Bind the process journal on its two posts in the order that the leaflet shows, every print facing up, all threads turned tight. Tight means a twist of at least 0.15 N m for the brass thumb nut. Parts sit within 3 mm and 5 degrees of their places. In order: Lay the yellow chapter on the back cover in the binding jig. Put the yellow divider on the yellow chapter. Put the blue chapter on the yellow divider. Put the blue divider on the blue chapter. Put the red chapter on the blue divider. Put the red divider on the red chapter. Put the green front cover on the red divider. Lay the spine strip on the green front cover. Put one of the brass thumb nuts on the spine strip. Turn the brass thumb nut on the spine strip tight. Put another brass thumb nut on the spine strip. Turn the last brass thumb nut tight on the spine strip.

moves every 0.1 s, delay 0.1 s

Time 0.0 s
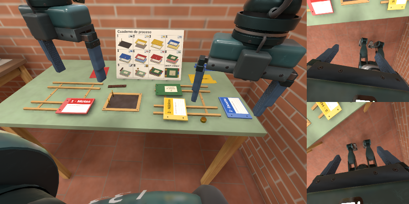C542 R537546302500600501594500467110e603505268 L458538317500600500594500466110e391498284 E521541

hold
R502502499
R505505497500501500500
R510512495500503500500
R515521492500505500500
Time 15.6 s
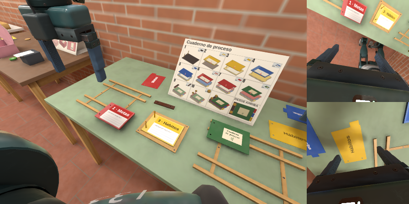C542 R638598326500600500451500413110e625535253 L458538317500600500594500466110e391498284 E521541

hold
R501501501
R504505507497499498500
R506510513493499495500
R507517516491500494500
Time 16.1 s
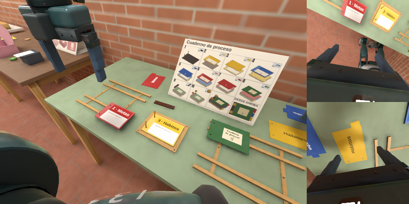C542 R640599329502600497452498412110e621537260 L458538317500600500594500466110e391498284 E521541

R508522515492500494500
R505522510495499496500
R503520505497499497500
R502518501
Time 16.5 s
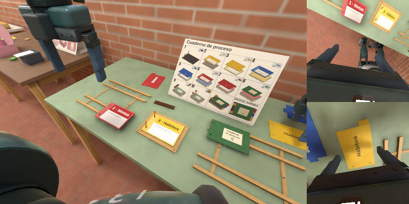C542 R642608334509599487452493412110e610544272 L458538317500600500594500466110e392498284 E521541

R500515500
R500509500
R499504499
R498501498
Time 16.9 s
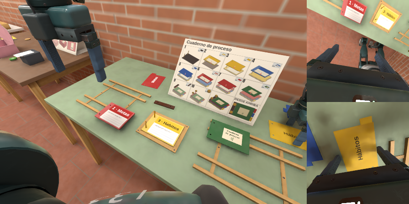C542 R642614334510599486452492412110e609546273 L458538317500600500594500466110e391498284 E521541

R499500496501500500500
R500503496504500498500
R499505497508499496500
R498504498507500501500
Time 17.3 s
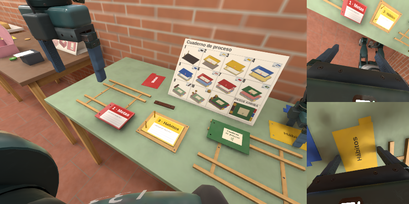C542 R642614333513599491452498412110e616544265 L458538317500600500594500466110e391498284 E521541

R498502499505501507500
R499503500504501509500
R500502500505500509493
R500502500504500506500
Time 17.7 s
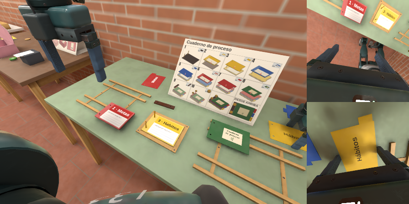C542 R641615332504600498452500412110e619545262 L458538317500600500594500466110e392498284 E521541

R500501500501500502495
R500501500500500500504
hold
R500498500
R500493500
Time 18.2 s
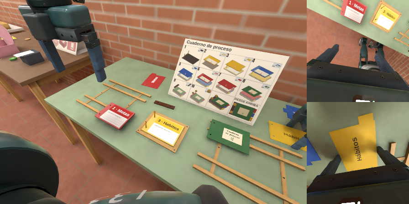C542 R641615332500600501452501412109e619545261 L458538317500600500594500466110e391498284 E521541

R500483500
R500475500e503486499
R500470500e502482498
R500470500499500501500
